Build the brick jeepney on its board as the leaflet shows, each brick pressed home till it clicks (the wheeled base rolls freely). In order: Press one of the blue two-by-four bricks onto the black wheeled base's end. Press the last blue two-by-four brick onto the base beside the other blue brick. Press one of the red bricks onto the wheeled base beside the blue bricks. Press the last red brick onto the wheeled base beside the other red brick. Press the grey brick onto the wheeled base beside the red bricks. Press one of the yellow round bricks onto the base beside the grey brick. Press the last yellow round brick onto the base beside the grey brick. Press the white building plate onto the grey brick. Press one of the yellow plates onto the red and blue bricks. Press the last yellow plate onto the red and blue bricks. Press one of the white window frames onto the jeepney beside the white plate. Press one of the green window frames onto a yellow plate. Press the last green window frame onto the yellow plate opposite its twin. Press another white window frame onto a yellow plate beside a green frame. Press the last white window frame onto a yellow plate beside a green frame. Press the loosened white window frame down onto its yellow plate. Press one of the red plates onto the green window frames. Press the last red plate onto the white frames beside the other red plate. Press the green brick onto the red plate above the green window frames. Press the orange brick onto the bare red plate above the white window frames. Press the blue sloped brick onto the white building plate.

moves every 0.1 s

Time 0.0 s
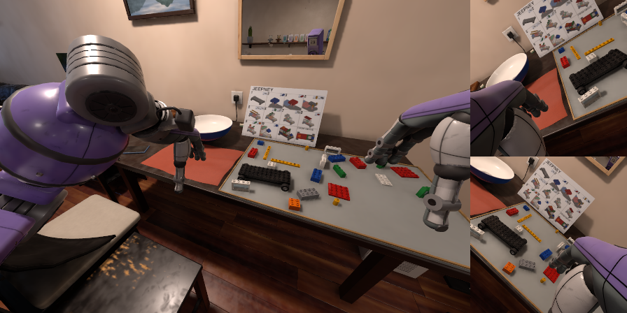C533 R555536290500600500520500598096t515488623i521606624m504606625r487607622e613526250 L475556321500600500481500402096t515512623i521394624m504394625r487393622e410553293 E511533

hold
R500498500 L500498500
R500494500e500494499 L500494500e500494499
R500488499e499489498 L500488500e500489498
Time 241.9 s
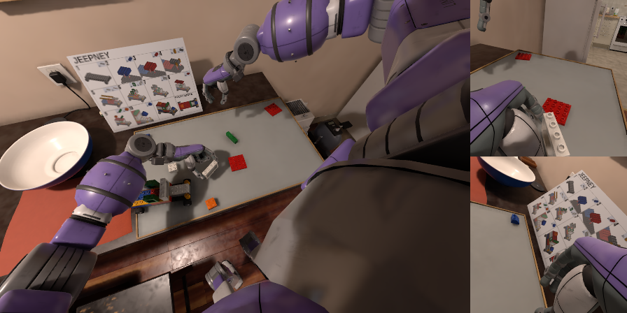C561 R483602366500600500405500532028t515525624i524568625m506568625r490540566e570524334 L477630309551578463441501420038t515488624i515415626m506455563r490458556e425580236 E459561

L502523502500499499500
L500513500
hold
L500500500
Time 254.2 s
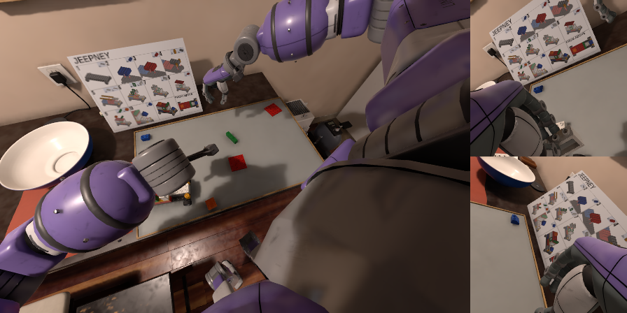C561 R483602366500600500405500532028t515525624i524568625m506568625r490540566e569524334 L458603297500600501560501420011t515466624i524441626m506440625r490458556e414569237 E459561

L451492474500518500500e452477440
L451492474500517500500t503483494r500499500e461477434
L450492474500517500500e469476429
L452496475500517500500e477472429
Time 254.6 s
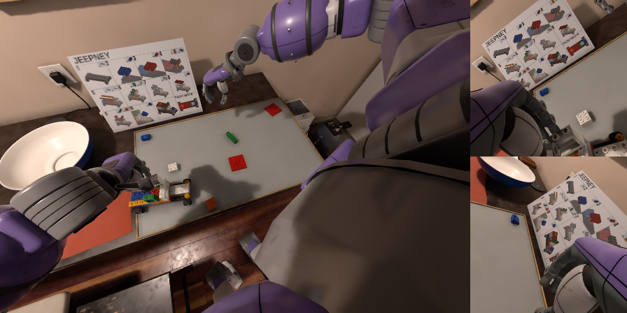C561 R483602366500600500405500532028t515525624i524568625m506568625r490540566e570524334 L437600286500600501538501407011t516466624i524441626m506440625r490457556e397559209 E459561

L454507476500517500500
L461518479500514499500
L475527486500509499500
L489531494
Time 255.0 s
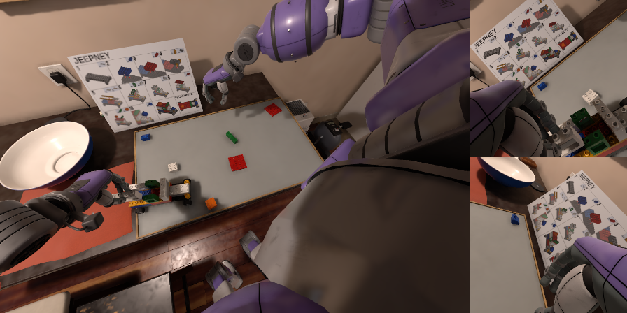C561 R483602366500600500405500532028t515525624i524568625m506568625r490540566e569524334 L423608278500600501521501402011t516466624i524441626m506440625r490457556e394551187 E459561

L497529499
L500522500
L500513500i497511496m500505498
hold
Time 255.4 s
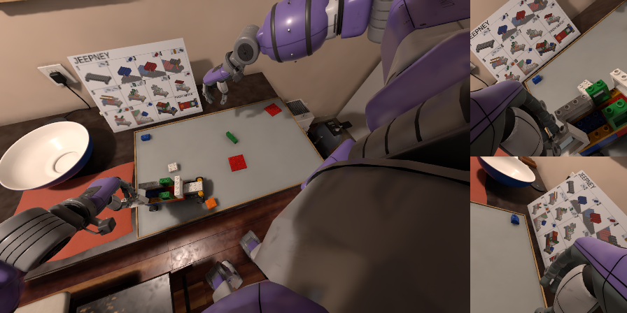C561 R483602366500600500405500532028t515525624i524568625m506568625r490540566e569524334 L422616278500600501521501402009t515465624i524440626m506442624r490457556e395555186 E459561

hold
hold
hold
hold
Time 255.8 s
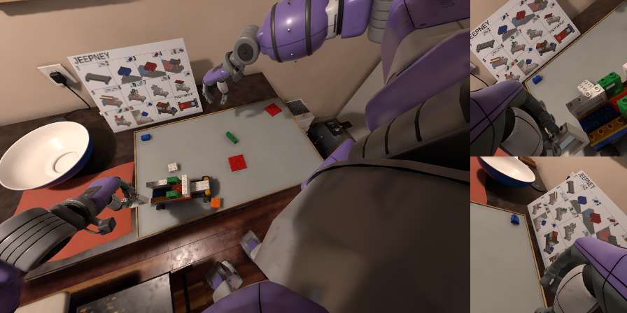C561 R483602366500600500405500532028t515525624i524568625m506568625r490540566e569524334 L422616278500600501521501402009t515465624i524440626m506442624r490457556e395555186 E459561

hold
L500485503501500501500
L500471510501499502500e494490510
L499470525502496505500
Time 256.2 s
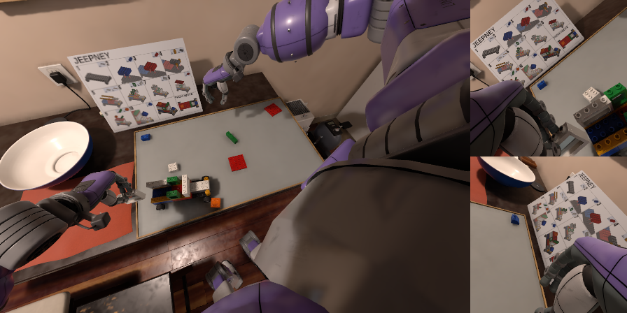C561 R483602366500600500405500532028t515525624i524568625m506568625r490540566e569524334 L422608281498600503522503403009t515465624i524440626m506442624r490457556e394553188 E459561

L499479540502493508500
L499494549502491510500
L499506553503491511500
L499517551503492511500e518519554
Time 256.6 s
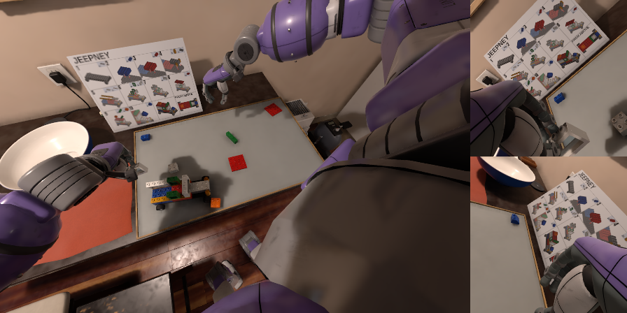C561 R483602366500600500405500532028t515525624i524568625m506568625r490540566e570524334 L421607302484599505533510406009t515465624i524440626m506442624r490457556e397559208 E459561

L500522551503492512500e523518553
L499526550502492511500e527517550
L499529546502492510500e531517545
L500531538502494509500t504484495i498512495m500504498e530516536
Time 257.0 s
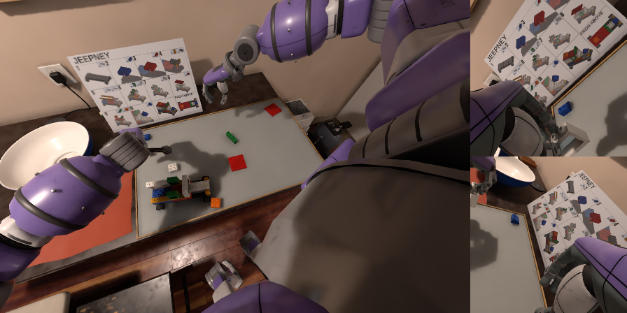C561 R483602366500600500405500532028t515525624i524568625m506568625r490540566e569524334 L420618322469595504542518411009t515465624i524440626m506442624r490457556e407566229 E459561

L500532530502495508500e528514529
L500530518501497505500
L499524509
L499514503
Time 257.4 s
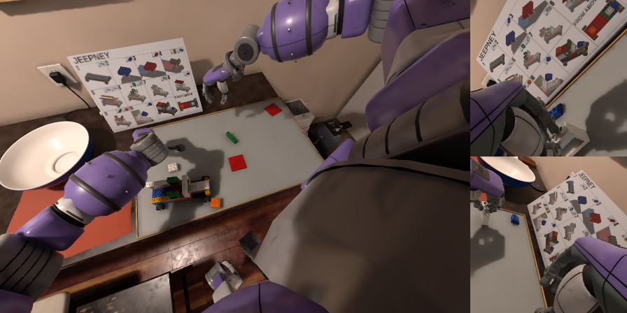C561 R483602366500600500405500532028t515525624i524568625m506568625r490540566e569524334 L420629329463593504544521413009t516466624i524441625m506442624r490457556e417571238 E459561

L500506501
hold
hold
hold
L499506500498499501500
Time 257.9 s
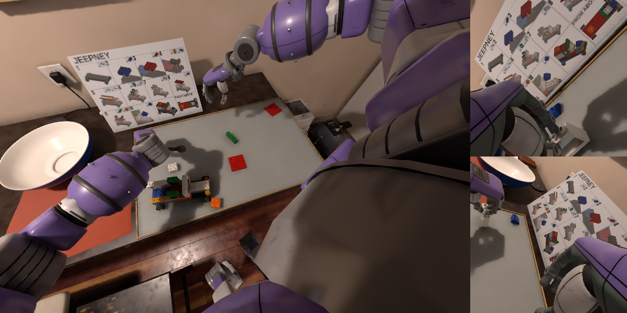C561 R483602366500600500405500532028t515525624i524568625m506568625r490540566e569524334 L420630329463593504544521412009t516466624i524441625m506442624r490457556e417571239 E459561

L498510500496499502500
L499510500
L500505500
L500502500
